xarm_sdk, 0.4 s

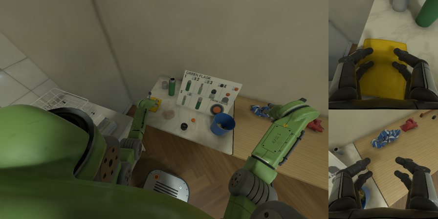R 607 -428 294, 60 -37 -71, -53 -85 0, 56, tips 18 -36 147, 18 36 146, -18 35 146, -18 -35 146. L 647 340 28, 70 11 -70, 15 -99 0, 45, tips 18 31 147, 18 -31 146, -18 -31 146, -18 31 146. Base. Camera 101 26 795, 54 20 -82, 35 -94 0
right.set_servo_cartesian([606.9, -428.3, 293.7, -180.0, -45.0, -32.1])
right.set_gripper_position(375)
right.move_thumb(18.4, -36.1, 146.9)
right.move_index(18.4, 35.5, 146.5)
right.move_middle(-18.4, 35.5, 146.5)
right.move_ring(-18.4, -35.5, 146.5)
left.set_servo_cartesian([647.2, 340.3, 27.7, -179.8, -45.4, 8.4])
left.set_gripper_position(306)
left.move_thumb(18.4, 30.8, 146.6)
left.move_index(18.4, -30.6, 146.5)
left.move_middle(-18.4, -31.0, 146.5)
left.move_ring(-18.4, 30.5, 146.2)
base.move(0.0, 0.0, 0.0)

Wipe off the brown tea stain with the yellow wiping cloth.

right.set_servo_cartesian([606.6, -429.0, 293.4, -179.9, -44.9, -32.1])
right.set_gripper_position(377)
right.move_thumb(18.4, -35.8, 146.1)
right.move_index(18.4, 35.7, 146.6)
right.move_middle(-18.4, 35.7, 146.6)
right.move_ring(-18.4, -35.7, 146.6)
left.set_servo_cartesian([617.9, 257.5, 23.1, -179.9, -45.1, 8.4])
left.set_gripper_position(304)
left.move_thumb(18.4, 30.6, 146.7)
left.move_middle(-18.4, -31.1, 146.5)
left.move_ring(-18.4, 31.8, 146.4)
base.move(-0.1, 0.0, 0.0)
